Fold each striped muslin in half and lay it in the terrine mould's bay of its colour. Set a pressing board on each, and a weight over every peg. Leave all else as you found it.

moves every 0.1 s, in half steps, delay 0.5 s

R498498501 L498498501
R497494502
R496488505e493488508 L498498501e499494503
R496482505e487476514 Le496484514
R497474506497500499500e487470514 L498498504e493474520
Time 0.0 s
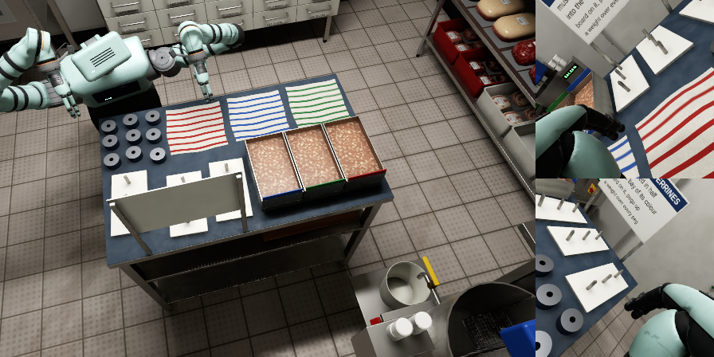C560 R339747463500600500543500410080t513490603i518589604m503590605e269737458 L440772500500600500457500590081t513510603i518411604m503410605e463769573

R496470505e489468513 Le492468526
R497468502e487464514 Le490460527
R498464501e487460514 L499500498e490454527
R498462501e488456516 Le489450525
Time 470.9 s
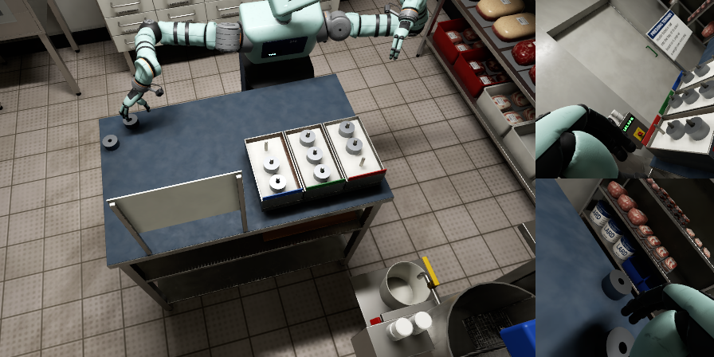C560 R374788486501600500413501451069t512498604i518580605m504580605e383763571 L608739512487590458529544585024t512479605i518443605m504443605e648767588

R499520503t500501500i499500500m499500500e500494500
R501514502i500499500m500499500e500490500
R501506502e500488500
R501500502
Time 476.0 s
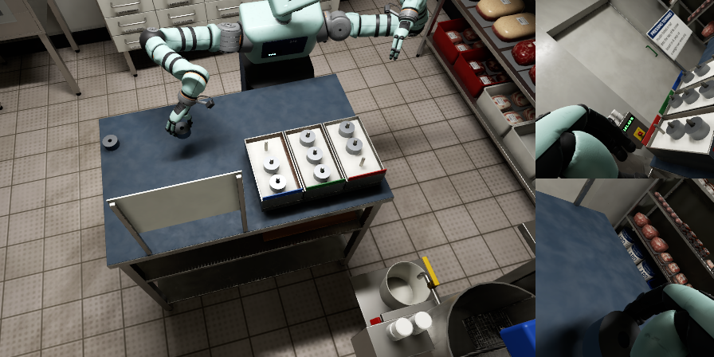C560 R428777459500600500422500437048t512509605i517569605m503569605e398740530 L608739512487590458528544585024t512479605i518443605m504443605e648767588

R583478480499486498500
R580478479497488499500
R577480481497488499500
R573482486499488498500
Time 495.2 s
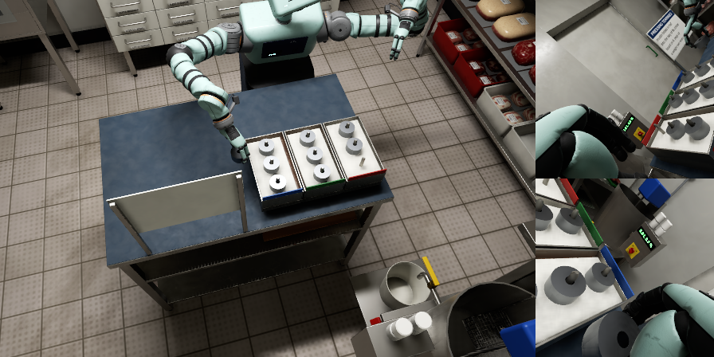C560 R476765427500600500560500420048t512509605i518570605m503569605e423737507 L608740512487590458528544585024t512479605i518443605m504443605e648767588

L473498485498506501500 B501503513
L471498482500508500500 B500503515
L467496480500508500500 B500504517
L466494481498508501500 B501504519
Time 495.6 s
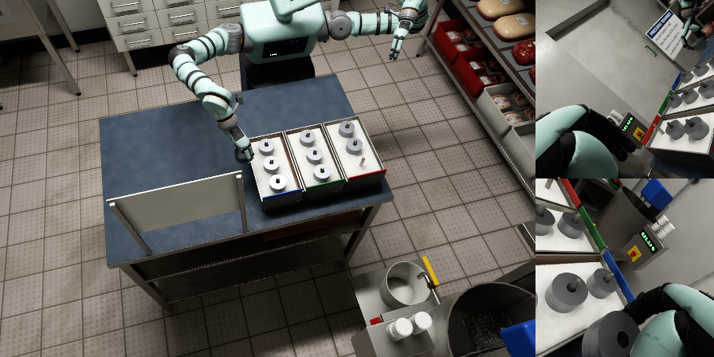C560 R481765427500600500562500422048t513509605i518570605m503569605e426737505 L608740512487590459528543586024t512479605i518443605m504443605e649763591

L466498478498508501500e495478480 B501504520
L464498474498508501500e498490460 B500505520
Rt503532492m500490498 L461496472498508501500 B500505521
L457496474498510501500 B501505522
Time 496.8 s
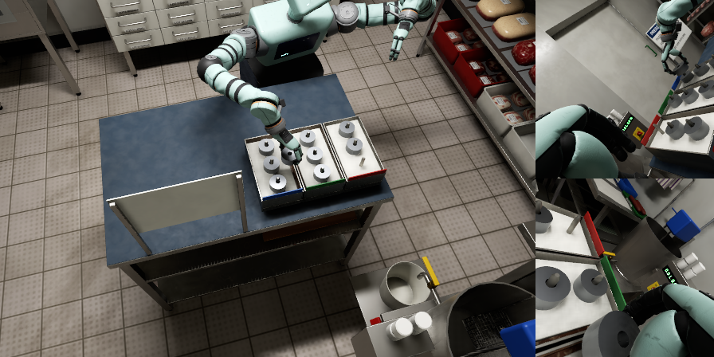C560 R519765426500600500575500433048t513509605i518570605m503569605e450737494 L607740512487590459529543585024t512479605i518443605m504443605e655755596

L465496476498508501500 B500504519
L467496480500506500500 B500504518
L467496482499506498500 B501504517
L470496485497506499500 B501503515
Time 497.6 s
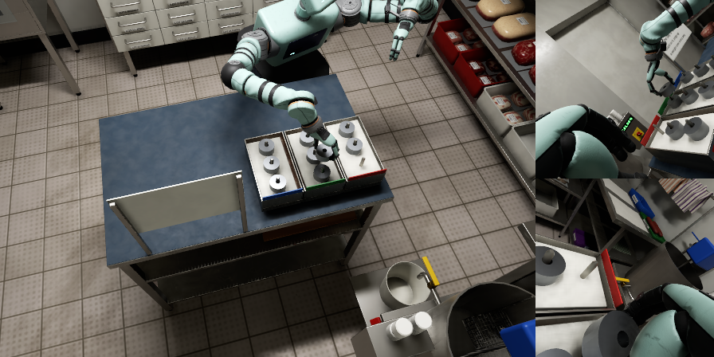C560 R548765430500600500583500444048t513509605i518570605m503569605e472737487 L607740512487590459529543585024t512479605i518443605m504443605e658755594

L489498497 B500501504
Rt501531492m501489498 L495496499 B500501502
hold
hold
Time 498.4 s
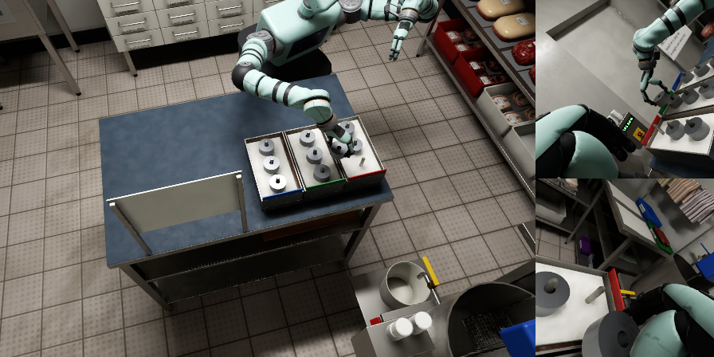C560 R558765432500600500585500448048t513509605i518570605m503569605e479737486 L607740512487590459529543585024t512479605i518443605m504443605e658755595

R541498499498492501500
R551500501497492499500
R556500500497492499500
R553500500498492501500
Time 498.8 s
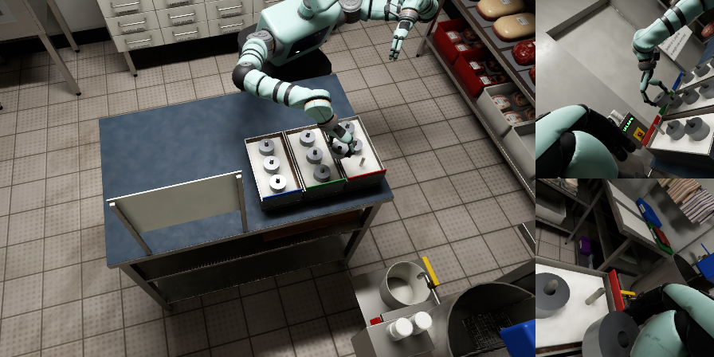C560 R559765432501600500585500448048t512509605i518570605m503569605e480737486 L607739512487590459529544585024t512479605i518443605m504443605e658755595

R547502501500494500500
R536504502499496498500
R526502501
R515498503
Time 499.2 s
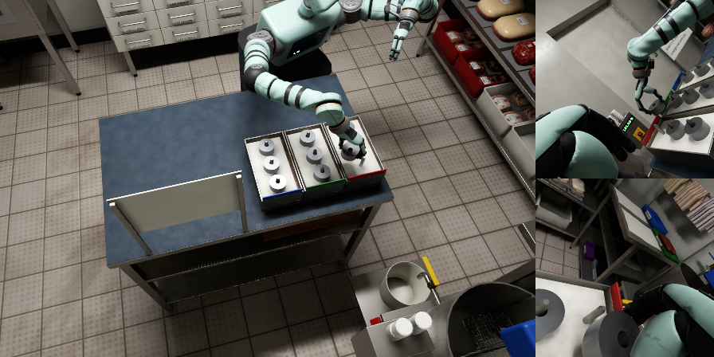C560 R570767430500600499589500454048t512509605i518570605m503569605e492739485 L608740512487590459529544585024t512479605i518443605m504443605e658755595

R507496505
hold
R498494504
hold
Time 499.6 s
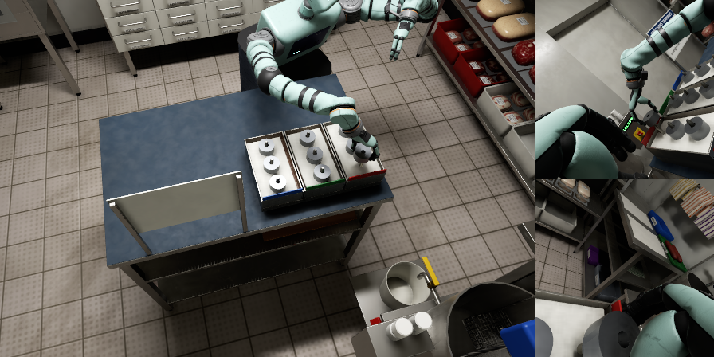C560 R579769430500600500590500457048t512509605i518570605m503569605e501741485 L608740512487590459529544585024t512479605i518443605m504443605e658755595

hold
hold
hold
R497492506
R495494507
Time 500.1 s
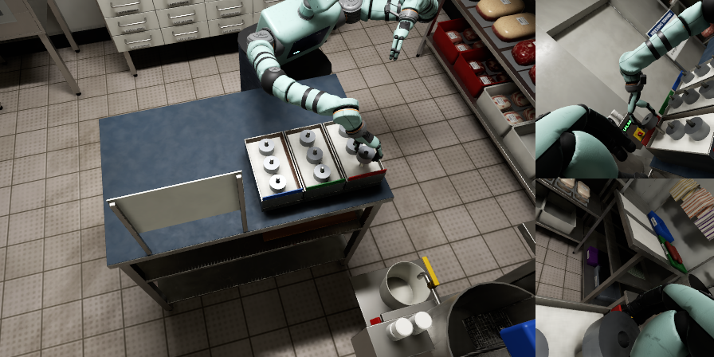C560 R581769429500600499590499457048t512509604i518570605m503569605e504741485 L608740512487590459529544585024t512479605i518443605m504443605e658755595

hold
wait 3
R498496504
R499498503
R500500504500498500500
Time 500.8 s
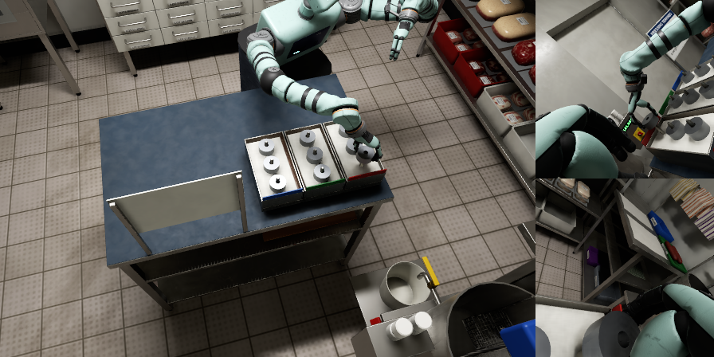C560 R580769430500600499590499457048t512509605i518570605m503569605e503741485 L608740512487590459529544585024t512479605i518443605m504443605e658755595

R499502505
R498504504
R498504504
R498504504
R498504504
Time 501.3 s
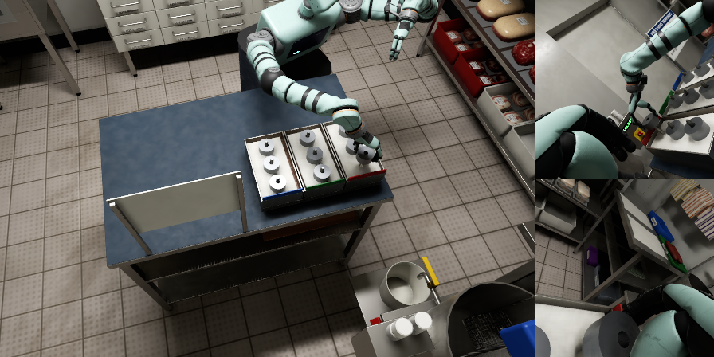C560 R581770430500600499591499458048t512509604i518570605m503569605e503742485 L608740512487590459529544585024t512479605i518443605m504443605e658755595

R498504504
R499504505
R499504505
R498504504
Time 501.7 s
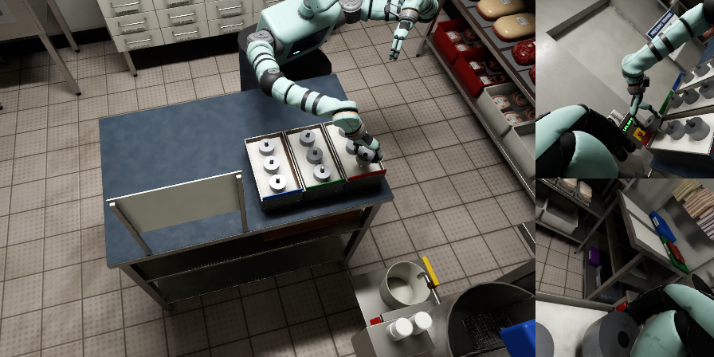C560 R581772430500600499591499458048t512509604i518570605m503569605e503743484 L608740512487590459529544585024t512479605i518443605m504443605e658755595

R498504504
R498504504
R498504504
R498502504
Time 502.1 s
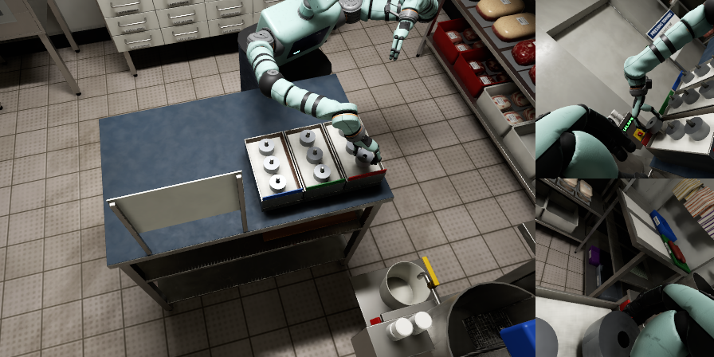C560 R581775430500600499591499458048t512509604i518570605m503569605e502744484 L608740512487590459529544585024t512479605i518443605m504443605e658755595

R498502504
R498504504e508500502
R498504504e508500502
R499502505e506510499
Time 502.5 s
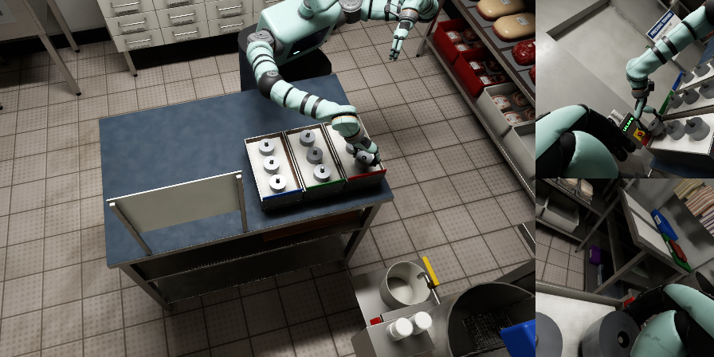C560 R581777430500600499591499458048t512509604i518570605m503569605e501745483 L608740512487590458529544585024t512479605i518443605m504443605e658755595

R498504504e506512499
R498504504
R498502504
R498504504
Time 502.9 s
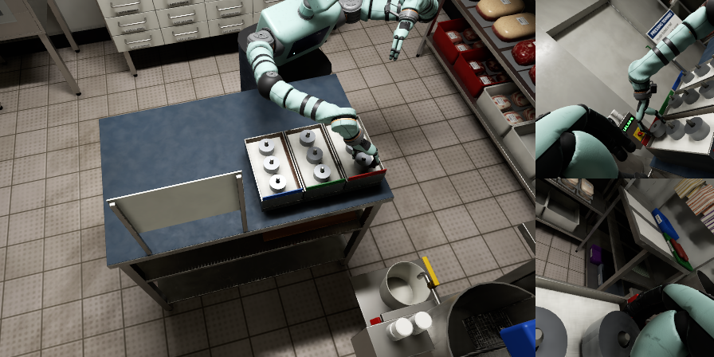C560 R581780430500600499591499458048t512509604i518570605m503569605e501745483 L608739512487590458529544585024t512479605i518443605m504443605e658755595

R499504505
R499504505
R498500504
R498502504
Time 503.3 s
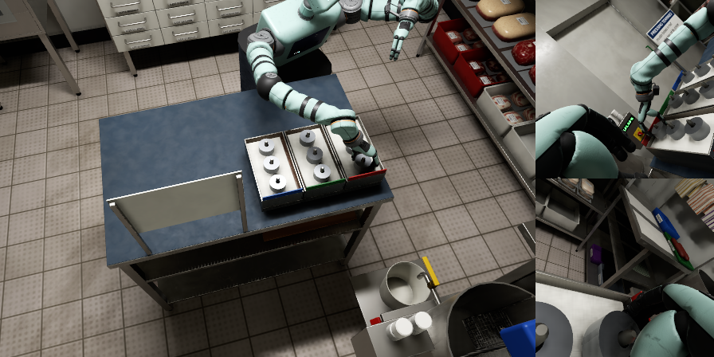C560 R581782430500600499591499458048t512509604i518570605m503569605e500745483 L608740512487590459529544585024t512479605i518443605m504443605e658755594

R499494503
hold
hold
hold
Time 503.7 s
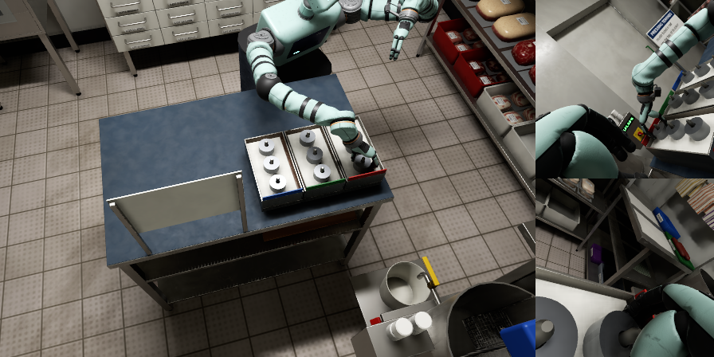C560 R580783430500600499591499458048t512509604i518570605m503570605e499746482 L608739512487590458529544585024t512479605i518443605m504443605e658755595

hold
hold
hold
R498500504t502524496i499485498m501492499
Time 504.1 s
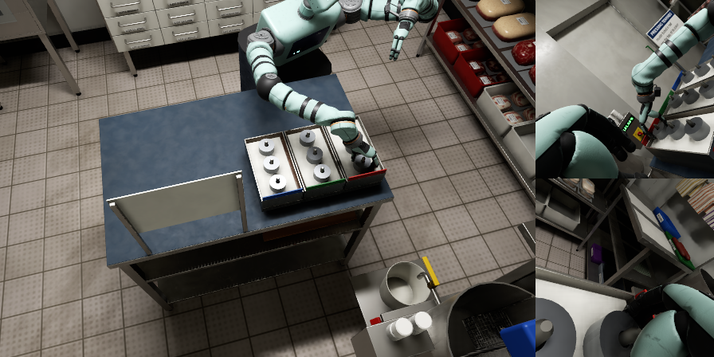C560 R581783430500600499591499458048t512509604i518570605m503569605e500746482 L608740512487590459529544585024t512479605i518443605m504443605e658755594

Rt501508500i500495500m500497500
Rt500499500i500501500m500501500
Rt500499500i500501500m500501500
Rt500499500i500501500m500502500
Rt500498500i500502500m500502500
Rt500494500i500505500m500505500
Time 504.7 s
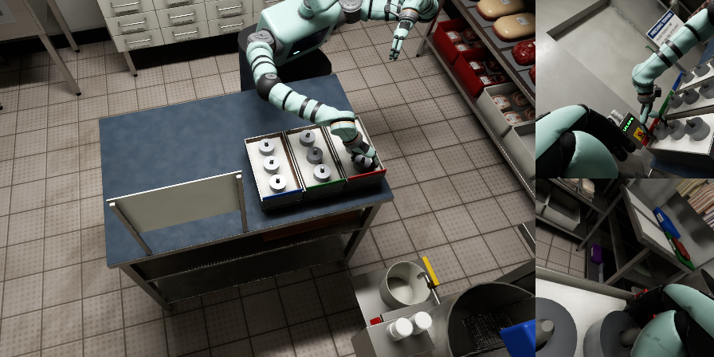C560 R581783430500600499591499458049t512508605i518571605m503570606e500747482 L608739512487590458529544585024t512479605i518443605m504443605e658755595

Rt500495500i500505500
Rt501498500i500502500m501501500
Rt501501500i500499500
Ri500498500
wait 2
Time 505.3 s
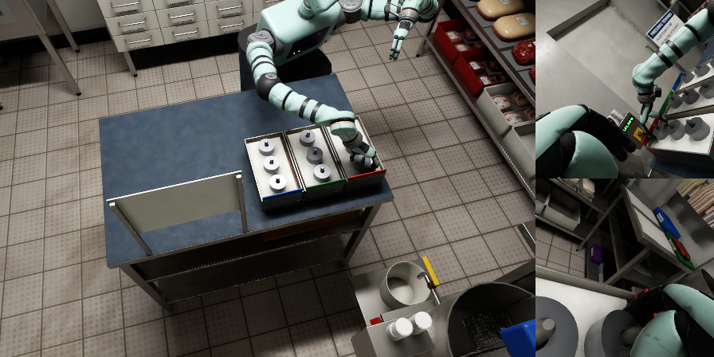C560 R581784430500600499591499458059t512504605i518575605m503575606e500747482 L608740512487590458529544585024t512479605i518443605m504443605e658755594

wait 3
R498498501
hold
R499496503
hold
hold
R498492504
R498488504
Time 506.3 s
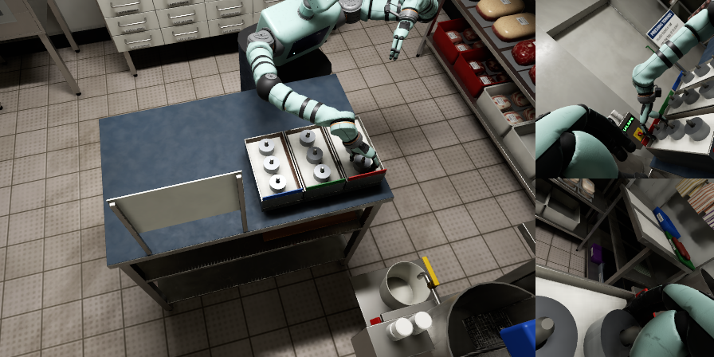C560 R581784430500600499591499458059t513503605i518575605m504575606e500747482 L608740512487590458529544585024t512479605i518443605m504443605e658755594

R499480503
R499470503
R497462502
R497458502
R494456506500502500500
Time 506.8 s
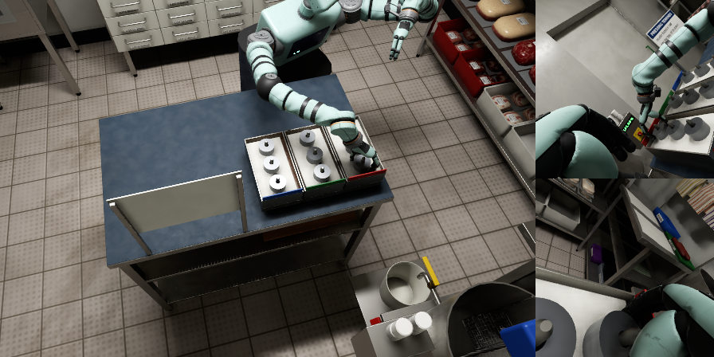C560 R581783430500600499591499458059t513503605i518575605m504575606e500747482 L608740512487590458529544585024t512479605i518443605m504443605e658755594

R492456509i500501500m500501500
R482458517500504500500
R470462524500508500500t500498500i500502500m500502500
R456462532500512500500
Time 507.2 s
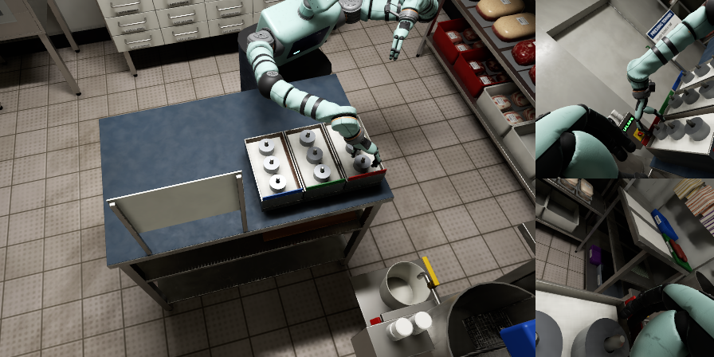C560 R581775429500600499591499458059t513503605i518575605m504575606e502744484 L608739512487590458529544585024t512479605i518443605m504443605e658755594

R447464540500512500500t500497500i500502500m500503500e439470510
R443468545500512500500e436470514
R442470547503514501500t500498500i500502500
R440474548503514501500
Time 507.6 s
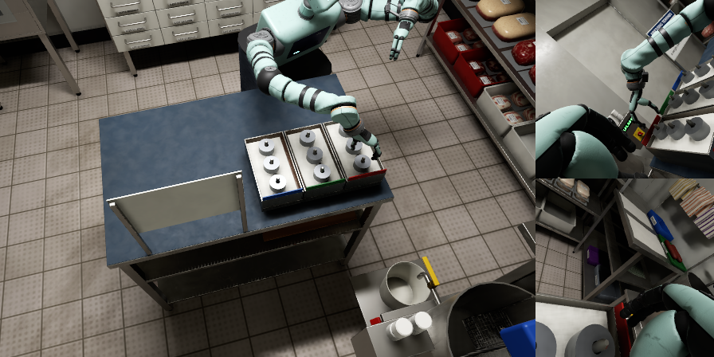C560 R578768432500600499589499455060t513503605i518576605m504576606e500741484 L608740512487590458529544585024t512479605i518443605m504443605e658755594

R436480549501514502500t500498500i500502500m500502500
R432482551501512502500
R433482552503512501500
R433484552503512501500t500499500
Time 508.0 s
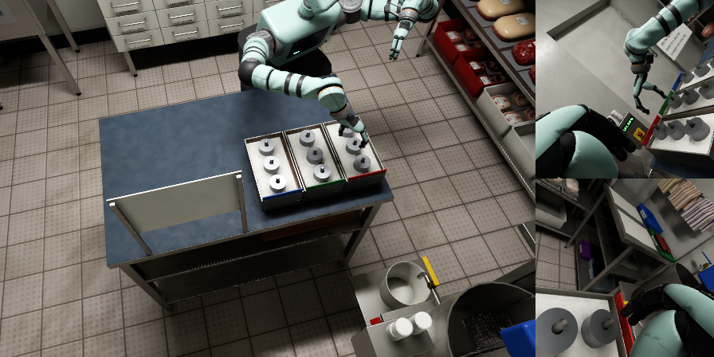C560 R567761440501600499585499447065t513501605i518578605m504578606e485734487 L608739512487590458529544585024t512479605i518443605m504443605e658755594

R433484552501512502500t500499500i500502500m500501500
R433484552501514502500t500499500
R433484552501514502500t500499500m500502500
R433484552501512502500t500499500
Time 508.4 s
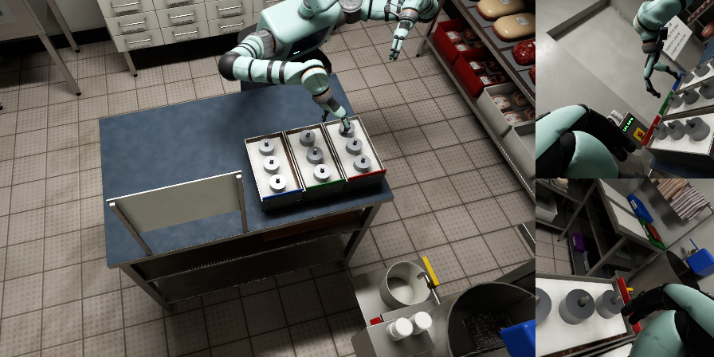C560 R552757451500600499578499438069t513498605i518580605m504580606e469731492 L608739512487590458529544585024t512479605i518443605m504443605e658755594

R433484552503512501500t500499500i499501500
R433484552503512501500t500499500
R435484551501512502500t500499500i500501500m500501499
R444484546501510502500
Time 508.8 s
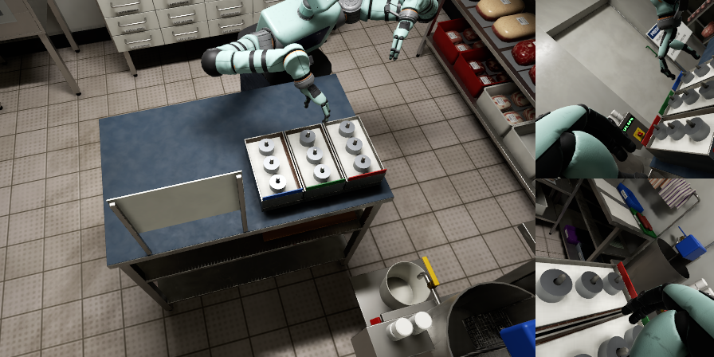C560 R536754464501600499571499429072t512497604i518582605m504581606e451734499 L607739512487590458529544585024t512479605i518443605m504443605e658755594

R453486539501508502500m500501500
R467490526501506502500
R481492515501504502500
R492494509
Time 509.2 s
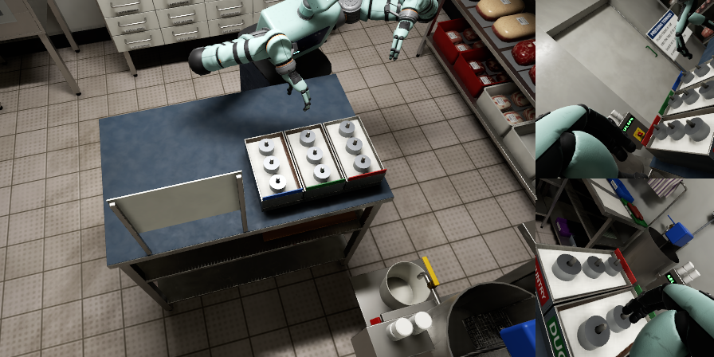C560 R521751475501600499564498423074t512496604i518583605m504582606e440740506 L607739512487590458529544585024t512479605i518443605m504443605e658755594

hold
hold
hold
hold
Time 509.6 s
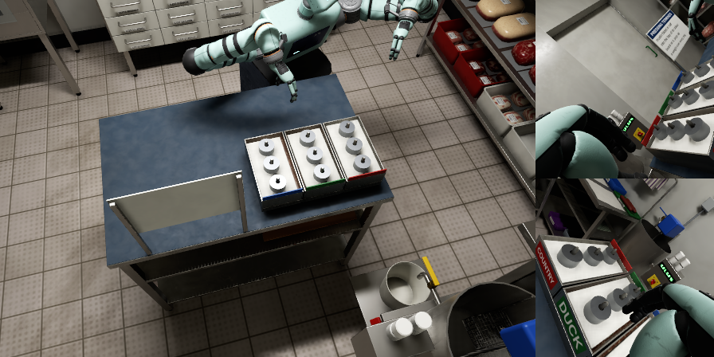C560 R513749481501600499560499420075t512495604i518583605m504584605e435743509 L607739512487590458529544585024t512479605i518443605m504443605e658755594

hold
hold
hold
hold
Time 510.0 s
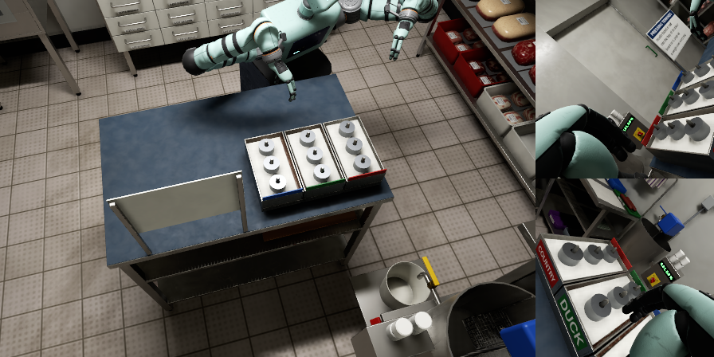C560 R513749481500600499560499420075t512495604i518583605m504584605e435743509 L607740512487590459529544585024t512479605i518443605m504443605e658755594

hold
hold
hold
hold
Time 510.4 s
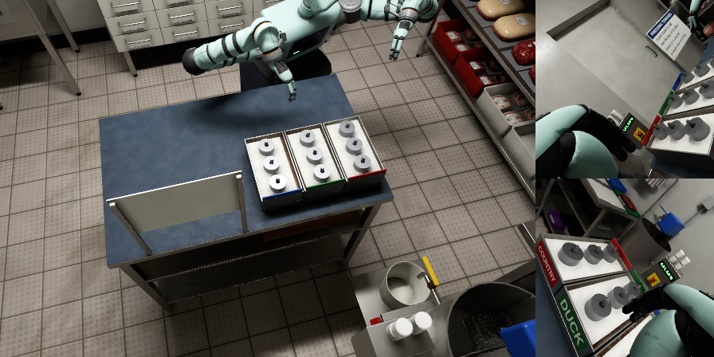C560 R513749481500600499560499420075t512495604i518583605m504584605e435743509 L607739512487590458529544585024t512479605i518443605m504443605e658755594

done
